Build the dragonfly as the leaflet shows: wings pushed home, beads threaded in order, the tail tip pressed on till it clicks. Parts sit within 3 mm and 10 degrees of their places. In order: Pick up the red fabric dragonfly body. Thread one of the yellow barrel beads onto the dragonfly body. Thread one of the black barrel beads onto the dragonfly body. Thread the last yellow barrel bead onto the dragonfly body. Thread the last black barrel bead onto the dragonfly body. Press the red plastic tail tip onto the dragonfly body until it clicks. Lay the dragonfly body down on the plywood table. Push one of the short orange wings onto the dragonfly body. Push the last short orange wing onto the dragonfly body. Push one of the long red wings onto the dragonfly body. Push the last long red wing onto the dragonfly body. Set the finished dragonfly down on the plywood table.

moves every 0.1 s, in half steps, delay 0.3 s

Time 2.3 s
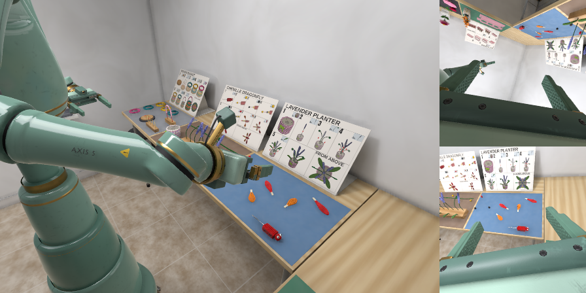C530 R510567355554548569580495441110e412518322 L370581476580532449552506585110e272541460

hold
B502499496
B506497487
B511494475
B516491463
B521488452
L503500501 B525485443
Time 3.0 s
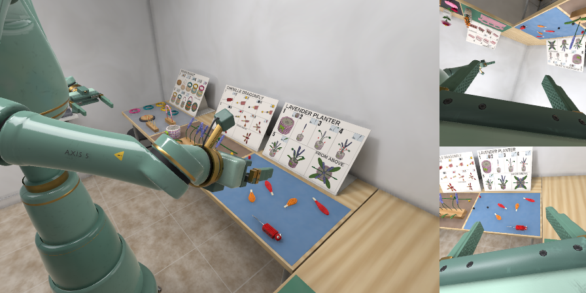C530 R510567352556548568579495439110e412518322 L373581476578532447555506584110e274541462

B528483436
B531482430
B532481426
B532480426
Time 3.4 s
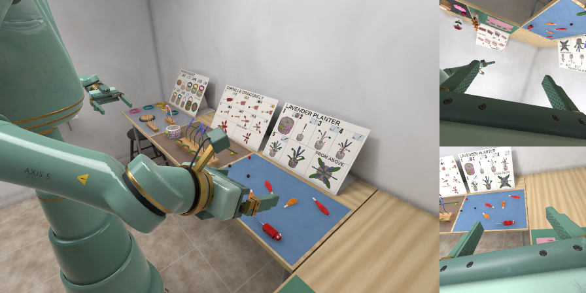C530 R510567332566548558568495427110e408518318 L394581477569532435567506574110e292541477

B532480427
B530482431
B527484437
B524485444
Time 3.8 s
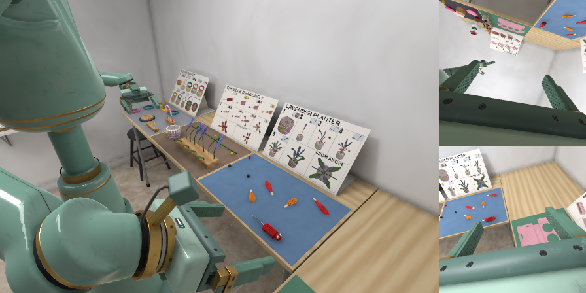C530 R504567305577548542550495414110e402518314 L424581471552532421582506557110e324541494

B521488454
B516491465
B510494477
B505498489
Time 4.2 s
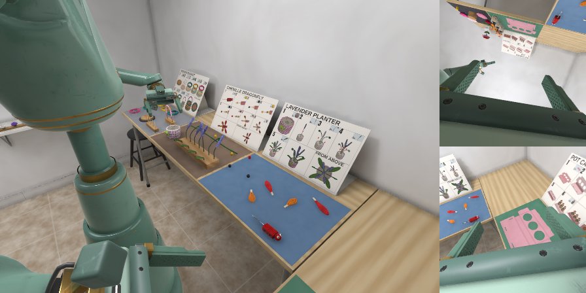C530 R494567283584548527533495406110e395518311 L446581462537532413591506541110e354541503

hold
hold
hold
hold
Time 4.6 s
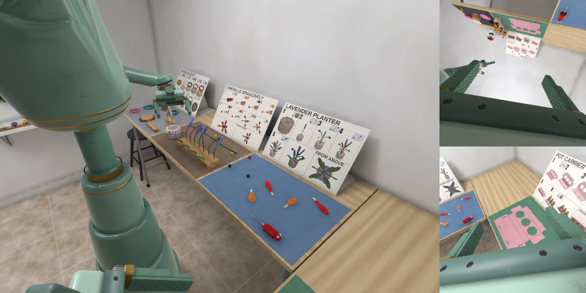C530 R491568276585548522527495404110e392518310 L453581458531533411593506535110e366541505

R519510515497492504460 L507494517508504489460
R538520534493480508460 L511486535516508478460
R557532554489468513460 L514484544518510475460
R570542570483460515473 L516482548520512474468
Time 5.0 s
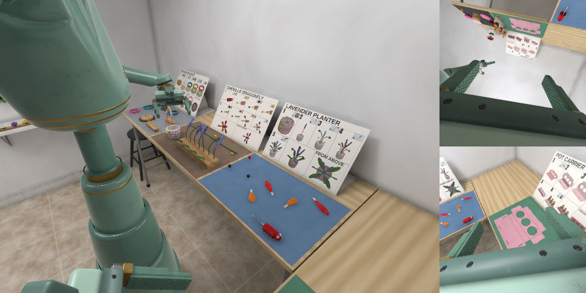C530 R491568277585548522528495404110e392518310 L453581458531533411594505535109e366541505

R572544578479454520500 L520482551521512471500
R567544580476450524500 L521482552523514470500
R558542576474448525500 L517480554523514470500
R545538569470450525500 L517480554523514470500
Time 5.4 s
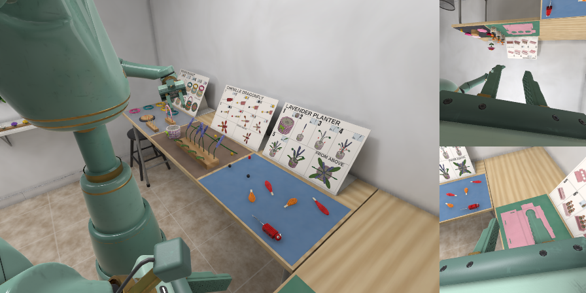C530 R504576290571559538553490416050e405517305 L456577469532539414595481526038e368539510

R531532556470454525500 L520480555523514470500e513492516
R522528547473460526500 L517480554523516470500e515492515
R513524538472464524500 L517478554523516470500e515488517
R508522532474468523500 L519478553523516470500
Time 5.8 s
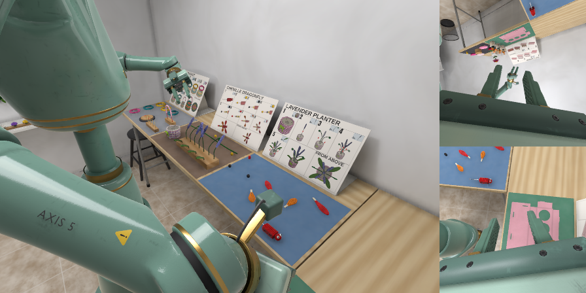C530 R516585305546576546580488441050e428512300 L460574479533546418590458513038e371536515

R502520530475472522500 L519478553524516472500
R499518532474474520500 L517480554524516472500
R499516537476476519500 L518480556522516473500
R498514539480478517500 L519480553522516473500
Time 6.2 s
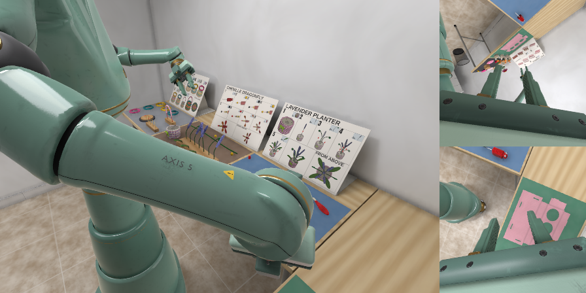C530 R520592315515592536596496471050e446508303 L465568492535553423576436490038e374533519

R496512545481480516500 L519478553524518472500
R497512551481480515500 L518478556525518474500
R499510559481480515500 L518478556525518474500
R501506563481480512500 L517480554525518474500
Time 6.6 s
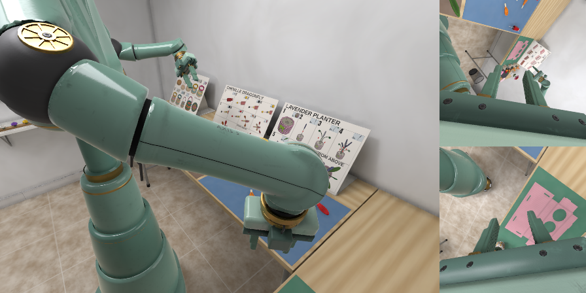C530 R519595324496598520599507488050e456508308 L469564505538558428558425469038e378530523

R502502569482480509500 L519478553525518474500e522490507
R501500576483478507500 L520478555525518474500e524490508
R502496582482478505500 L520478555526518475500e523486510
R504490586481478503500e540498551 L517478554526520475500
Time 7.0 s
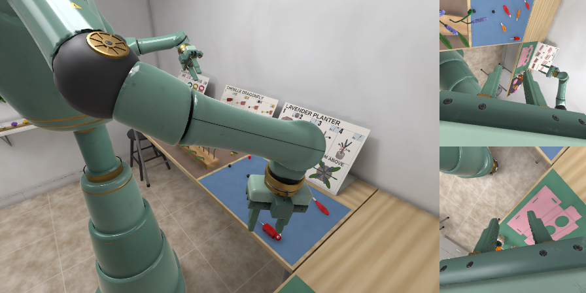C530 R519597337484599504599516502050e464511317 L473559517541563434536423448038e382527527

R507484587482476500500e547482552 L517478554526520475500
R508480584483476498500e550476553 L518480556526518477500
R508474584481476494500e547472556 L520478555526518477500
R507468582479474491500e548468561 L519476553526520477500
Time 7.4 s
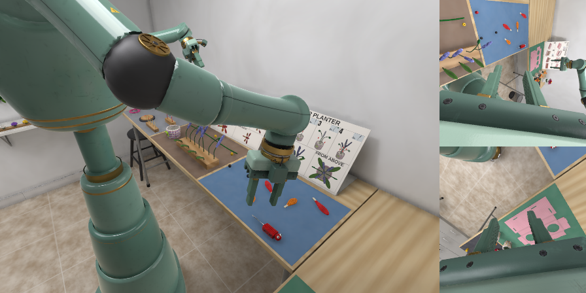C530 R520596355481597487596521517050e472512328 L478554529544567440511430430038e388524529

R510462576477474487500e547462564 L517478554528520476500
R510456571476474485500e544456567 L518478556528520476500
R514450565477474482500e540450567 L520476555527520479500
R519444558475476479500e534448570 L519478553527520479500
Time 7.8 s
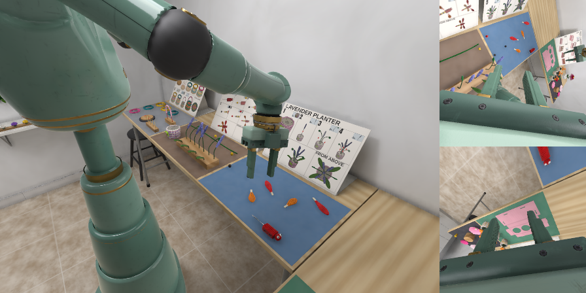C530 R522590374491595470593519532050e483506340 L482549542548570447488445417038e394519531

R522438547473476474500e529442568 L518478552529520478500
R525430539471476470500e524436571 L517478554530520480500
R530420527471478466500e518434565 L515478551527518482500
R534414518471480466500 L515480546525516483500
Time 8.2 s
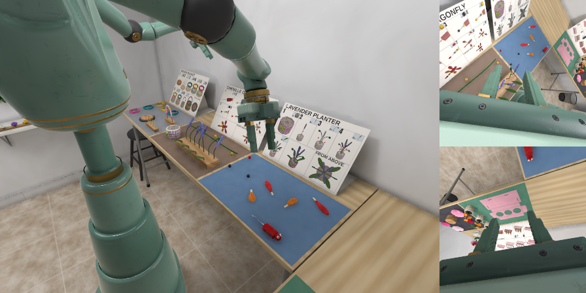C530 R526578388513587453587512547050e492495355 L486545554553571454466467412038e401514533

R530424509475484470500 L515482542524514485500
R524442503484490477500e502454535 L513484534520512487500
R513470500491496487500e500472527 L507490519511508492500
R502490499
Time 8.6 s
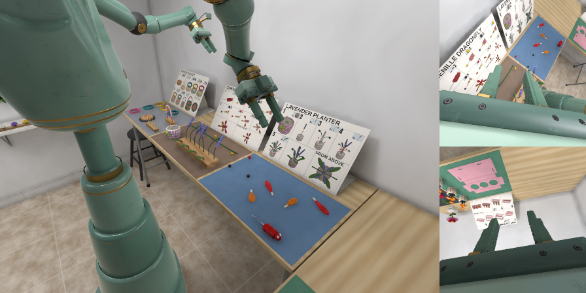C530 R533561394542568440580503560050e496481369 L490540565557572460451491413038e407506535

R497498499498500501500
hold
hold
hold
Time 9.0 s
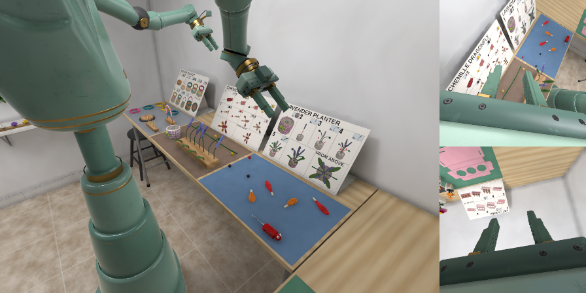C530 R536555394550560438578500562050e497475374 L492539568558572462446500416038e410502536

hold
L500498500
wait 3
R499502498 L499500498
R499506498 L499506498
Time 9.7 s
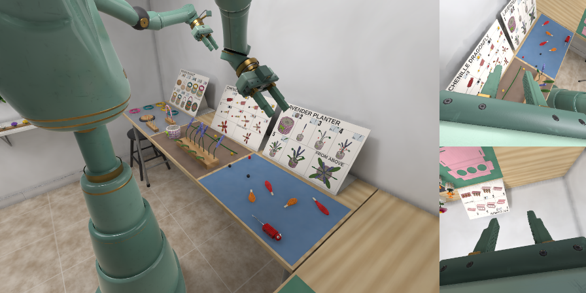C530 R536555394550560438578500562050e497475374 L492539569559572463446500416038e409502536

R500512500e499506507 L500512500e500514500
R500518500e500508509 L500518500e500524500
R498524501e499516507 L500524500e499530498
R500528500e499522507 L500528500e499532498
R499536498e501530506 L499536498e499538498
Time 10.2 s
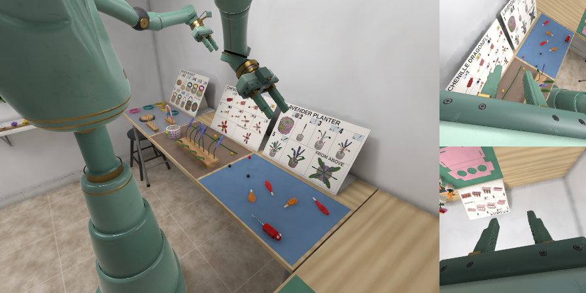C530 R536556394550560437578500562050e497476375 L492540568559572462446500416038e410503536

R499542498e501534506 L499540498e499542498
R499546498e499540507 L500546500e499544498
R500550500e499544507 L498552501e500546500
R500550500e499544507 L498550501e499546498
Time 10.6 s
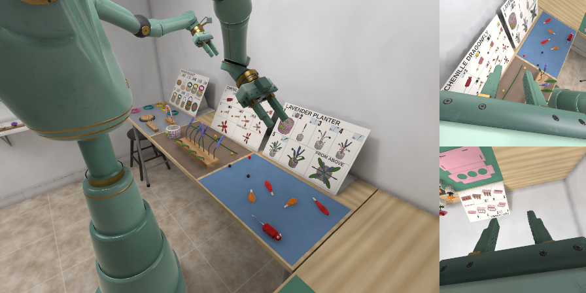C530 R536564394550560437578500562050e497481376 L492547568559572463446500416038e410510536

R498544501e500538504 L500544500e500546500
R498542501e500538504 L500540500e498546501
R499544498e502540504 L499542498e498548501
R499544498e502540504 L499544498e498548501
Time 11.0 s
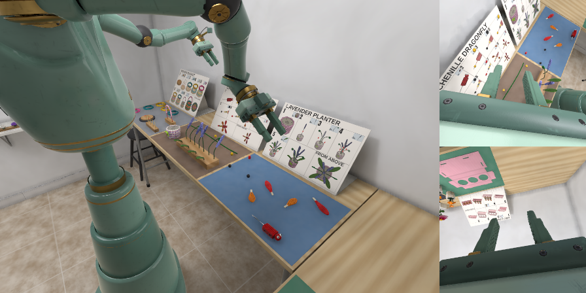C530 R536575394550560437578500562050e497490378 L492558569558572462446500416038e410520536

R500542500e502538504 L500542500e500548500
R500542500e502538504 L498542501e500548500
R498542501e502540504 L499544498e498548501
R497544499e502540504 L499544498e498548501
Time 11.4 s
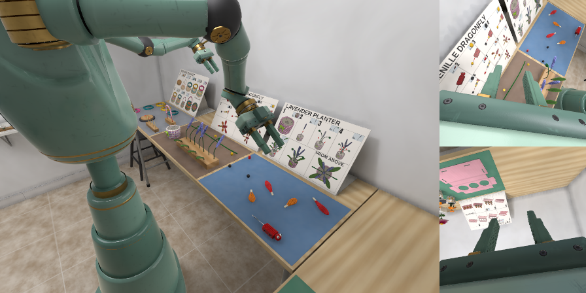C530 R536584394550560437578500562050e497499379 L492567568559572463446500416038e410531536

R499544498e502540504 L500544500e498548501
R500540500e504538503 L500542500e498548501
R500542500e504540503 L500542500e498550501
R499546498e504542503 L499544498e498550501
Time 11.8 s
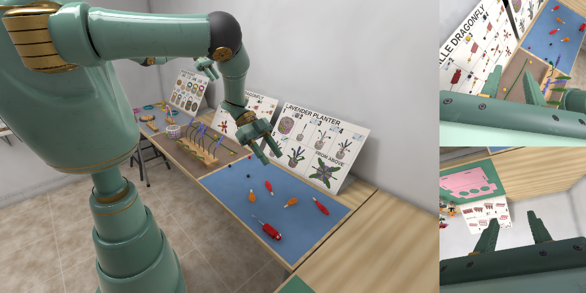C530 R536595394550560438578500562050e497508380 L492578568559572463446500416038e409542536

R499542498e504538503 L499542498e498548501
R500542500e505538504 L500542500e498546501
R500540500e505538504 L498540501e497548504
R499542498e506538503 L499542498e496550502
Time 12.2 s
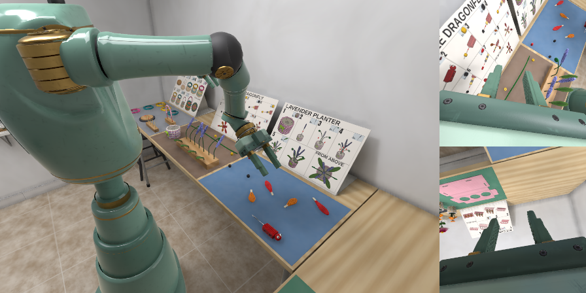C530 R536605394550560437578500562050e498518381 L492588568559572463446500416038e409553537

R499540498e506538503 L499540498e496548502
R500538500e506536503 L500538500e497546504
R498540501e506536503 L498540501e497548504
R498542501e506538503 L498542501e497550504
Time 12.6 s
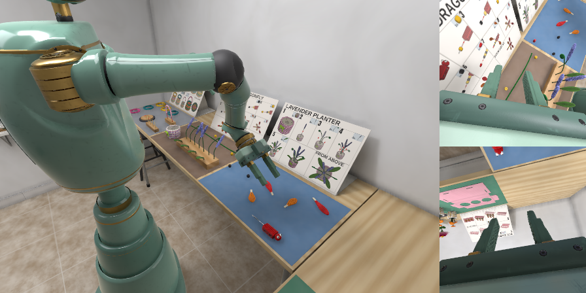C530 R536613394550560438578500562050e499526381 L492596569559572463446500416038e409563537

R500542500e507538505 L500542500e497550504
R499542498e507538505 L499542498e497550504
R499540498e506536503 L499540498e497548504
R499540498e507536505 L499538498e497546504
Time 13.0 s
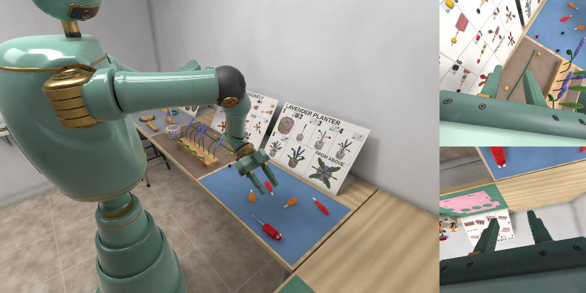C530 R536624394550560438578500562050e501534382 L492607569559572463446500416038e408574538

R498538501e507536505 L499538498e496544505
R498536501e509534504 L500538500e497544506
R500540500e509536504 L500540500e497546506
R500542500e510536506 L500540500e497546506
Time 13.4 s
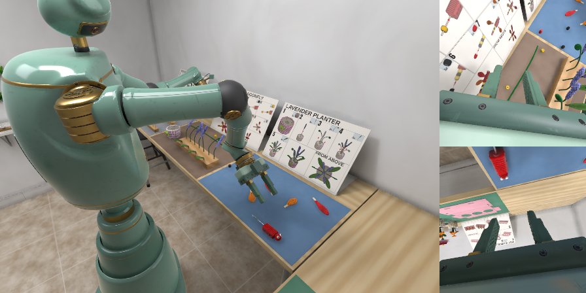C530 R536633393550560437578500562050e502543383 L492616569559572463446500416038e407585539

R500540500e508534507 L500538500500500500500e497546506
R499536498e510532506 L499536498e495546507
R499538498e511534503 L499538498e493546508
R499536498e513536502 L497536499e493546508
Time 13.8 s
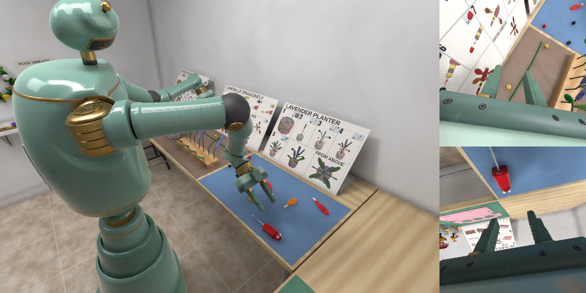C530 R536641394550560438578500562050e504551384 L492624569558572463447500416038e407595540

R499532498e512532501 L499532498e492544511
R500526500e511526499 L499526498e492538511
R498520501e509520500 L498518501e494526510
R498512501 L498510501e495514507
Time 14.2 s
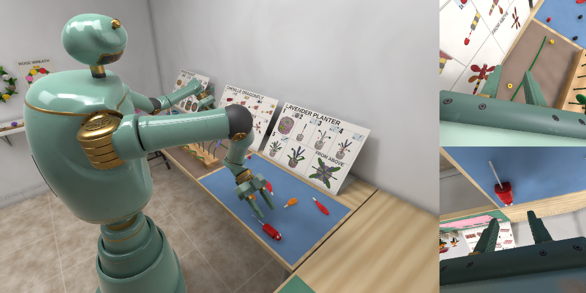C530 R536650394550560438578500562050e507558385 L492634569558572463447500415038e405606542

R499506498 L499504498e496504505
R499502498
hold
hold
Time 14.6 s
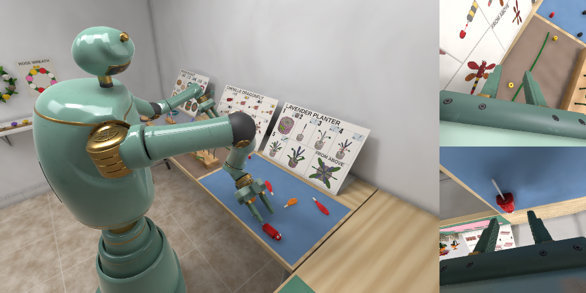C530 R536655394550560438578500562050e508563385 L492638569558572463447500415038e404612544

R502520486500502500500
R503538471500504500500
R508538471
R510526477
